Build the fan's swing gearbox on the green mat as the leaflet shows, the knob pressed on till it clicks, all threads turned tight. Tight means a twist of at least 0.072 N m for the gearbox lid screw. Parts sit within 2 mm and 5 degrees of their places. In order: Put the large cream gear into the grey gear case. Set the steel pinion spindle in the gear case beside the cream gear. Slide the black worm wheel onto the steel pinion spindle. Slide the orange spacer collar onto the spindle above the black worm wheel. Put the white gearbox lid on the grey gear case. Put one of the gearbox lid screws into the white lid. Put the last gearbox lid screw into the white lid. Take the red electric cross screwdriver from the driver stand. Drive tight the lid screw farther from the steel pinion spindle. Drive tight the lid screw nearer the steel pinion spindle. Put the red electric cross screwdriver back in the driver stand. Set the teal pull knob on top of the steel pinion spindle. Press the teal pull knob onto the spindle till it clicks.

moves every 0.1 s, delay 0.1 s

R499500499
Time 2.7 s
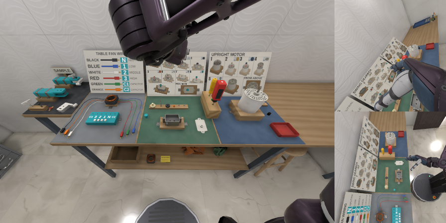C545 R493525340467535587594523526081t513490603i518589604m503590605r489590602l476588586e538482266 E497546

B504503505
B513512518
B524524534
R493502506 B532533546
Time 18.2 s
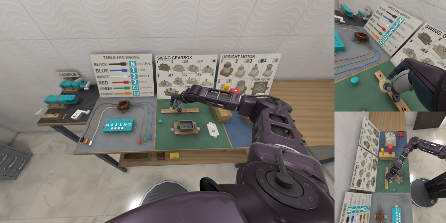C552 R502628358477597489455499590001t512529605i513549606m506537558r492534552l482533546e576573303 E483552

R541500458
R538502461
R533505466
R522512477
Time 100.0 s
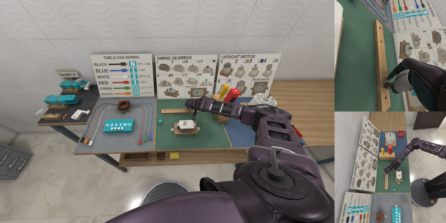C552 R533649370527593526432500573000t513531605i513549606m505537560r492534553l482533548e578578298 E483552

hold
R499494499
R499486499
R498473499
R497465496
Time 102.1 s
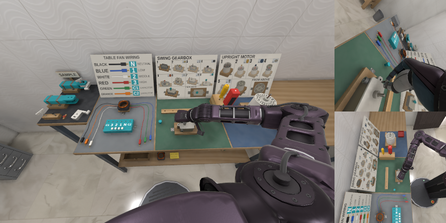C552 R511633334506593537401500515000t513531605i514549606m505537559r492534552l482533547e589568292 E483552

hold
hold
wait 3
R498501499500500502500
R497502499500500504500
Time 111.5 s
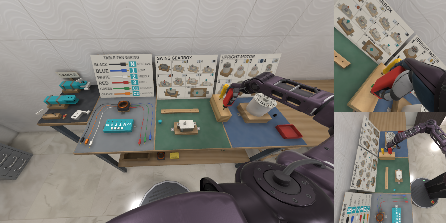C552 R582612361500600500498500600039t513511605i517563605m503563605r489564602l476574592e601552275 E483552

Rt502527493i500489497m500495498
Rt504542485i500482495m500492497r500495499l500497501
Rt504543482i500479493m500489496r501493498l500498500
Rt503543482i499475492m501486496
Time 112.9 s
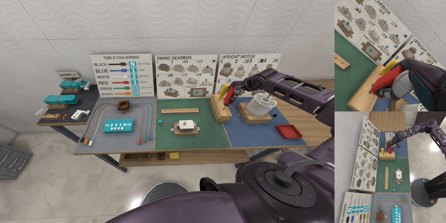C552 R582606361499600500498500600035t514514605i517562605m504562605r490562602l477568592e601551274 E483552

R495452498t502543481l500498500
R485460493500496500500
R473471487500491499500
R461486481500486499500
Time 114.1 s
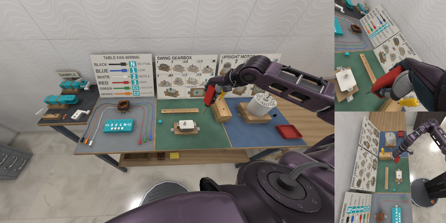C552 R544590344500600501454499589035t514514604i517563605m504562605r490562602l477563592e601550275 E483552

R479503490500493500500
R489501495500496501500l500498500
hold
hold
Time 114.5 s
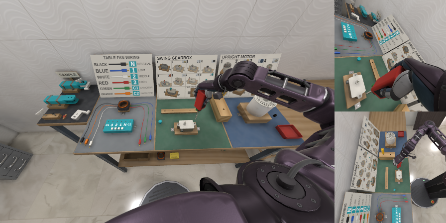C552 R532592338500600501441499581035t513514604i516562605m503562605r490562602l477561592e599552279 E483552

Rl500498500
hold
hold
Rt501542482r500493498l500497500
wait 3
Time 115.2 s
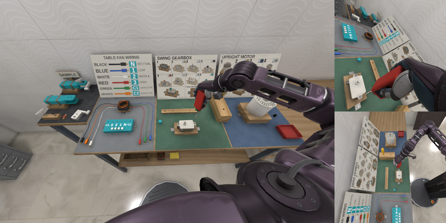C552 R532592338499600501441499581035t513514604i516562605m503562605r489562602l477556592e599552279 E483552

R499498499t501542482i501475492l500501500
hold
hold
hold
R499499498
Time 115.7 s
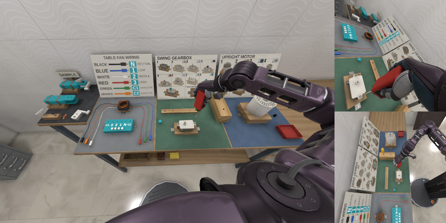C552 R532592338499600501441499581035t512514604i519562605m503562605r489563602l477557592e599552279 E483552

R499501497500500499500
R499502495
R498502495
R498502495
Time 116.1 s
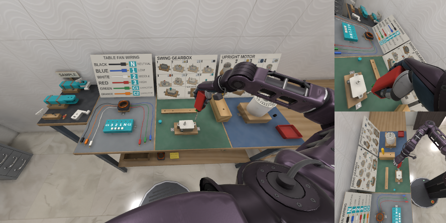C552 R532593337500600501441499581035t511514604i519562605m503562605r489563602l477557592e599552278 E483552

R498502495499500500500
R499502495
R499502495
R499502496t504543482i498476492r501493499
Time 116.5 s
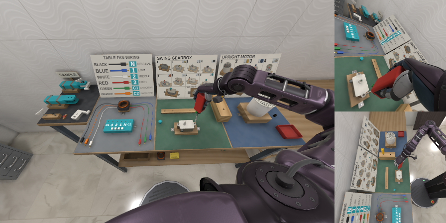C552 R531594336500600500441500581035t511514604i519562605m503562605r489563602l477557592e600552278 E483552

R498503497
R499503498
R499503499
R499503499
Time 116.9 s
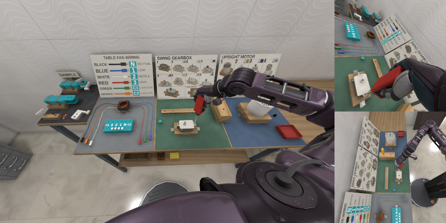C552 R531596335500600500441500581035t512514604i517562605m503563605r490563603l477557592e600552277 E483552

R499503499
R499499499
hold
hold
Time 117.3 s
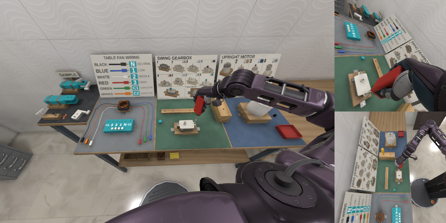C552 R531597335500600500441500581035t512514604i517562605m503562605r490563603l477557592e600552277 E483552

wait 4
R499500499
R499503499
R499506499
R499507499
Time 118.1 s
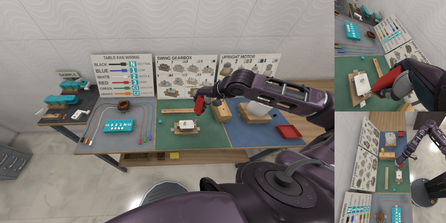C552 R531597335500600500441500581035t512514604i517562605m503562605r490563603l477557592e600552277 E483552

hold
Rt505543481r500493498
hold
hold
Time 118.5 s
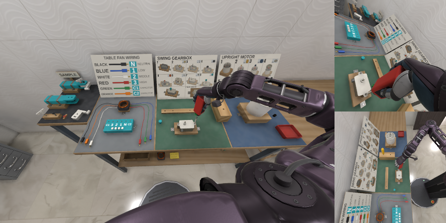C552 R531597335500600501441499581035t512514604i517562605m503562605r489563602l477557592e600552277 E483552

hold
hold
R499506501
R499506501499501500500
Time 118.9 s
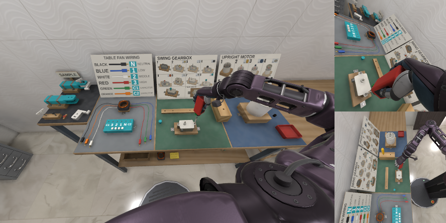C552 R531597335500600500441499581035t513514604i517562605m503562605r489562602l477557592e600552277 E483552

R500506500
hold
hold
hold
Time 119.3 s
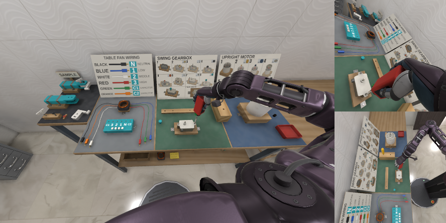C552 R531597335499600500442500581035t514514604i517562605m503562605r489562602l477557592e600552277 E483552

R499506500
hold
Rt502543482
R500506500
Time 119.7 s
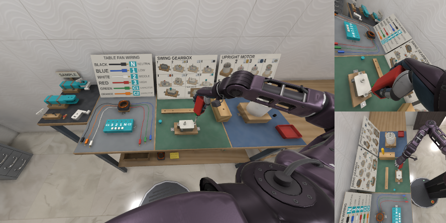C552 R531597335499600500442499581035t514514604i517562605m503562605r489562602l477557592e600552278 E483552

hold
R500506500
hold
hold
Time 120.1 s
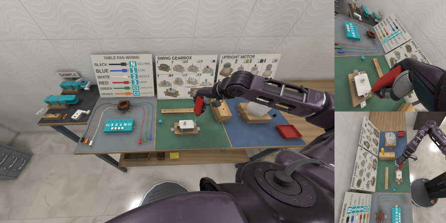C552 R531598335499600500442499581035t513514605i517562605m503562605r489562602l477557592e600552277 E483552

R499506500500501499500
hold
R500506500
R500506500499500500500
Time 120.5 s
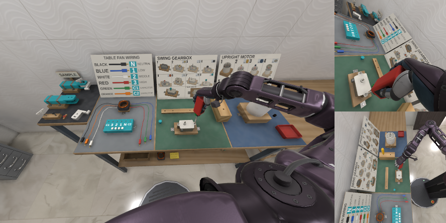C552 R531598335500600501442499582035t513514605i517562605m503562605r489562602l477557592e600552278 E483552

hold
hold
R500506501
hold
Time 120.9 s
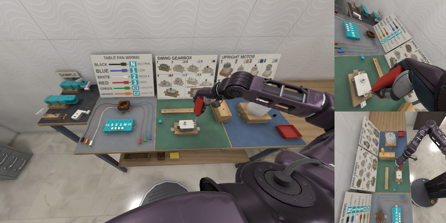C552 R531598335500600500442499582035t513514605i517562605m503562605r489562602l477557592e600552277 E483552

R500506500499501500500
hold
Rr501494499
R500507501
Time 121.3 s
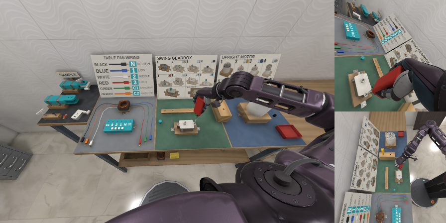C552 R531598335499600500442499582035t509514604i518562605m503563605r489564602l477557592e600552278 E483552

hold
R500506500t510543482
R499500501500500500500t514543482i499479493r499492499
hold
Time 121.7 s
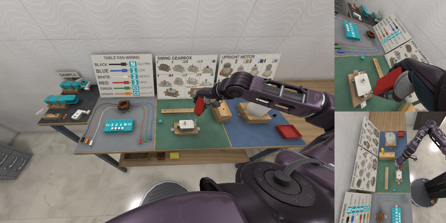C552 R531598335499600500442499581035t502514603i518559605m504564605r490568602l477557592e600552278 E483552

Rt517543482
hold
hold
Rt511543481i499477492r500492498
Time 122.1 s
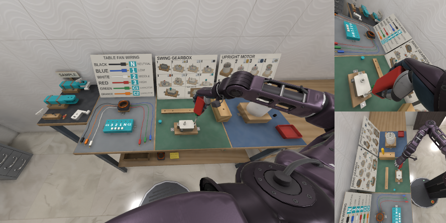C552 R531598335499600500442499581036t510514604i518561605m504563605r489565602l477557592e600552277 E483552

R499500500
R499501500
R499503500
R499505500t503543482i500475492
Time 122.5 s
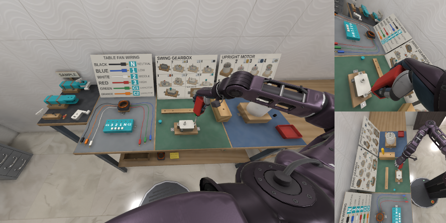C552 R531598335499600500442499581035t516514604i517562605m503562605r489562602l477557592e600552277 E483552

hold
hold
R500505501
R499500501500500500500
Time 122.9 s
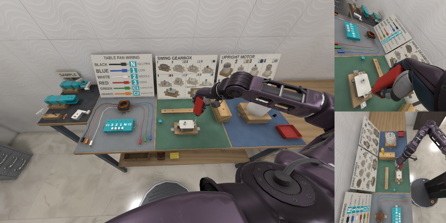C552 R531598335499600501441499581036t510514604i520561605m504563605r488564602l477557592e600552278 E483552

Rt514543482i497478493m499484495r502493499
hold
Rt516543481
R499500500
